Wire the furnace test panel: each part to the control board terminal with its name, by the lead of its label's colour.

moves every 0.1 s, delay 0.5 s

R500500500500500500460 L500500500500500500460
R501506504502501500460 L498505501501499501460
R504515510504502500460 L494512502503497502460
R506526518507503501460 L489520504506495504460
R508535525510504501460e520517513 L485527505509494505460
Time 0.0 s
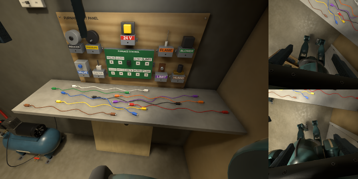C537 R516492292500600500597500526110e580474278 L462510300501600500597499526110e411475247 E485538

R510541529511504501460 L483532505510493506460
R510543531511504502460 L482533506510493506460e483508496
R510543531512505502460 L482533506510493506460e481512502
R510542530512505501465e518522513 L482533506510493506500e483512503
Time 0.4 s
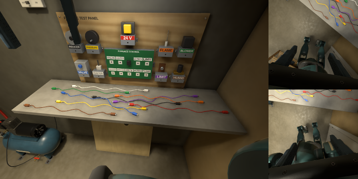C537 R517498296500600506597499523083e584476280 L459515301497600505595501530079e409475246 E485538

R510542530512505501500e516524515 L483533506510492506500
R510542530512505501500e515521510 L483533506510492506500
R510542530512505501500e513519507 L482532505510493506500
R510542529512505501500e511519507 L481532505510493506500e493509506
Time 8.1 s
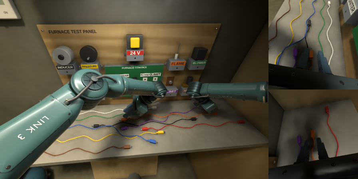C534 R604607356570571513518499402021e605536293 L486606345429571497496500600025e469539306 E500535

B500485501
B500488501
hold
hold
hold
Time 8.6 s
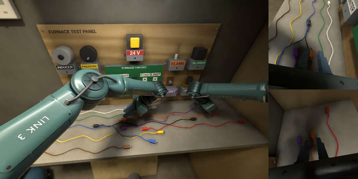C534 R604606356570571513519500402021e607535293 L486606346429571497496500600025e470539306 E500535

hold
hold
hold
R502502501500503500500 L499502500
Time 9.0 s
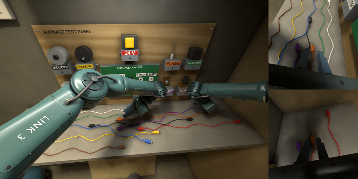C534 R604607356569571513519500402021e605535293 L486606346429571497496500600025e469539306 E500535

R504504502500506500500 L498504500500501500500
R506506503500509500500 L496506500
R508507504500511500500 L494507500500501500500
R511510503500508500500 L491510500500502500500
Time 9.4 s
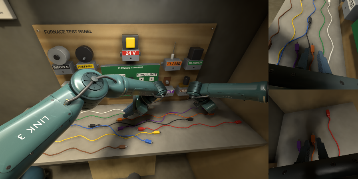C534 R604607356570571513519500402021e605535293 L486606346429571497496500600025e469539306 E500535

R513514501500504500500 L488513500
R509514501500502500500 L491512500
R503513500 L495510499
R500512500e499502501 L498509500e496510501
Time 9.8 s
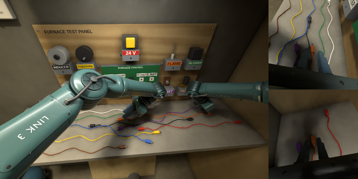C534 R606608357571571506508500400021e602538296 L485608346429571498497500600025e468539306 E500535

R501511500e498507502 L499508500e496510500
R501509500e499506501 L499505500e499507501
R501509500
hold
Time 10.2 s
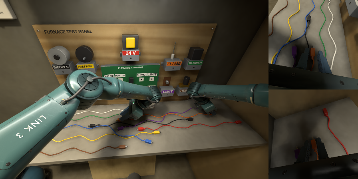C534 R610614358571571501502500400021e601542297 L481613345429571499499500600025e465541307 E500535

R501509500500500501479 L501500501500500500475
hold
hold
hold
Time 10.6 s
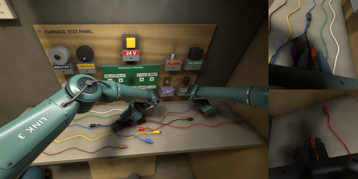C534 R610616358571570501501500400021e601543298 L480616346429571499498500600025e464544308 E500535

hold
hold
hold
hold
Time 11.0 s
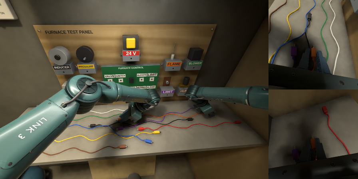C534 R610616358572570500501500400012e601543298 L480615346430571499498499600013e464544308 E500535

hold
L501501502
L502502503
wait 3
R501499502500497502500 L501492502500502500500
R501486502500494502500 L501481502500505500500
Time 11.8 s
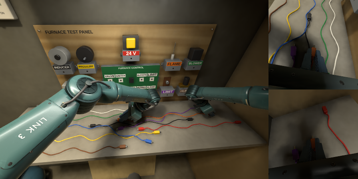C534 R610616358572570500501500400012e601543298 L481615346429571499498500600012e464544308 E500535

R501468502501490501500 L501468501500509500500
R498456500501486500500 L500460500500512500500
R498453500501483499500 L501458501500514500500
R498456500501483499500 L502460502499515501500
R496458500501483500500 L504462502499516501500
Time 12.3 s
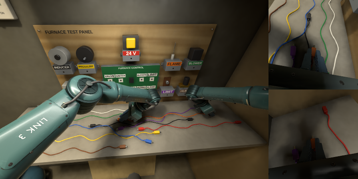C534 R610615357571571502504499400012e602540296 L481613346429571501501500600012e462540308 E500535

R495460500500482500500 L506464502500516500500
R494462499500482499500 L507465502500515500500
R492463498501483499500 L509467503500515501500
R490465498501483500500 L512469504500516500500
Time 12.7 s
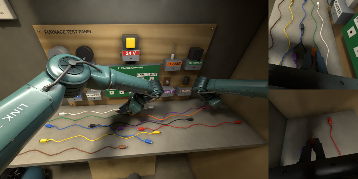C534 R609597358568570519526501403012e611530287 L481596346431571515520499598012e457525308 E500535

R489466497500483500500e510490479 L515471505500516500500
R487466496500483500500 L518473505500516500500
R486467496501483499500 L522476505500516500500
R484469495501483499500 L525480507500516501500
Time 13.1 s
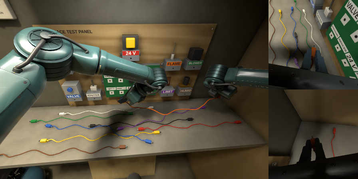C534 R607579357561570537551501414012e619524277 L484580347436571531543500590012e453513305 E500535

R482470495501483500500 L528485508500516501500
R480471494500483500500 L531493509500516500500
R479472493500482500500 L532499509500516500500
R476474493501482500500 L532506510500516500500
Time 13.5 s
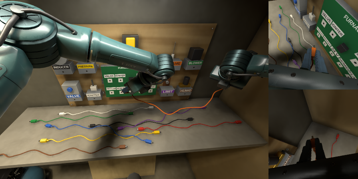C534 R602564356549570552571501430012e623521268 L491567349446570546564499577012e453506302 E500535

R473476492501483500500 L531512511500516500500
R468481492500483500500 L528520511500516500500
R465488492500483500500e498493499 L525525511500516500500
R464501495500483499500e499496501 L520531511500516500500
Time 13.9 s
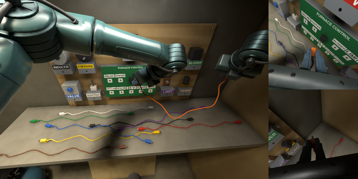C534 R593551353534570563587501451012e625521262 L504562353458570558581500559012e458505300 E500535

R466515499500482500500e500503503 L516535512500517500500
R475527505500484500500e501508503 L511536514500515500500
R485532510501487500500 L506533514500512500500
R492527511501491500500 L502526512500508500500
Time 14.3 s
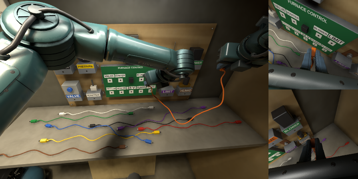C534 R580541349516569570597502476012e626519260 L517568357473570566593500538012e462511302 E500535

R496519509500494501500 L500518510500505499500
R499509505 L500509505
L500502501500501500500
hold
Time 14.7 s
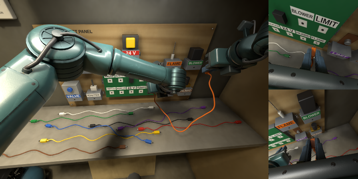C534 R568549350499569573600501501012e626521261 L523583363488570571599501516012e462519305 E500535

R500500500
L499500500
hold
hold
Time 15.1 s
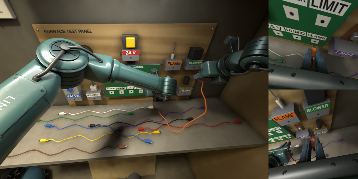C534 R566556353493568573600502508012e626523262 L523590367494570571600500509012e461522306 E500535

hold
hold
hold
hold
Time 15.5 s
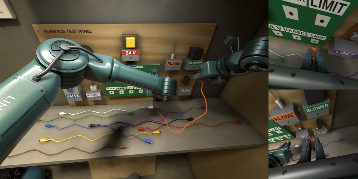C534 R566556353493568573600502508012e626523262 L523589366494570571600500509012e461522306 E500535

L500498505
L499497509500499500500
L499499509
L499500508
